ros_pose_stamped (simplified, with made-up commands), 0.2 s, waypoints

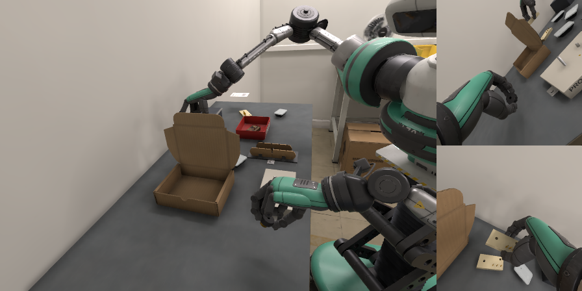R 631 -355 131, 27 16 -95, 85 -50 16, 34, tips 15 22 124, 24 71 125, 7 72 125, -10 42 56, -22 42 51. L 534 74 84, 45 -13 -88, -63 65 -42, 22, tips 15 -27 124, 24 -64 125, 6 -64 125, -10 -43 56, -22 -42 51. Base. Camera 680 405 463, -15 -86 -49, -97 22 -9
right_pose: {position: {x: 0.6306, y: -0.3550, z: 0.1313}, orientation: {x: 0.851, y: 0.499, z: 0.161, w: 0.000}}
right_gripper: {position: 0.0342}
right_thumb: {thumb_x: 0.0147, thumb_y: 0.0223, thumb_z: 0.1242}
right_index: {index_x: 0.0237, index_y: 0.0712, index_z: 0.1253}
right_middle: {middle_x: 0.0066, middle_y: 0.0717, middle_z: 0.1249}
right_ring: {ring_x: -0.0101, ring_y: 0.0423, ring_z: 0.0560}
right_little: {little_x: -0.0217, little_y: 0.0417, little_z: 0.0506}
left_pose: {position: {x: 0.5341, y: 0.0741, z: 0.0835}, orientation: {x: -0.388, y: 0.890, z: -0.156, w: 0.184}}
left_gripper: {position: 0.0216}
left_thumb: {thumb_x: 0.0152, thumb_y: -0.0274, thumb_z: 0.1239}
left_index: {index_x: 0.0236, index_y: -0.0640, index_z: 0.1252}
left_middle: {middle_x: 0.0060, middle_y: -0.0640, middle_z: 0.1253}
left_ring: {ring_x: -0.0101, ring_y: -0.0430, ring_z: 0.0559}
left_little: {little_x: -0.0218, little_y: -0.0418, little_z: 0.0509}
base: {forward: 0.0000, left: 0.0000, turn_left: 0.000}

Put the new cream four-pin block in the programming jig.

right_pose: {position: {x: 0.5839, y: -0.3300, z: 0.1461}, orientation: {x: 0.851, y: 0.495, z: 0.178, w: 0.005}}
right_gripper: {position: 0.0192}
right_thumb: {thumb_x: 0.0178, thumb_y: 0.0509, thumb_z: 0.1152}
right_index: {index_x: 0.0221, index_y: 0.0557, index_z: 0.1213}
right_middle: {middle_x: 0.0057, middle_y: 0.0593, middle_z: 0.1208}
right_ring: {ring_x: -0.0102, ring_y: 0.0425, ring_z: 0.0558}
right_little: {little_x: -0.0211, little_y: 0.0412, little_z: 0.0509}
left_pose: {position: {x: 0.5341, y: 0.0742, z: 0.0836}, orientation: {x: -0.388, y: 0.890, z: -0.155, w: 0.184}}
left_gripper: {position: 0.0067}
left_thumb: {thumb_x: 0.0182, thumb_y: -0.0454, thumb_z: 0.1179}
left_index: {index_x: 0.0223, index_y: -0.0536, index_z: 0.1219}
left_middle: {middle_x: 0.0059, middle_y: -0.0566, middle_z: 0.1223}
left_ring: {ring_x: -0.0100, ring_y: -0.0426, ring_z: 0.0559}
left_little: {little_x: -0.0212, little_y: -0.0412, little_z: 0.0514}
base: {forward: 0.0000, left: -0.0001, turn_left: 0.000}
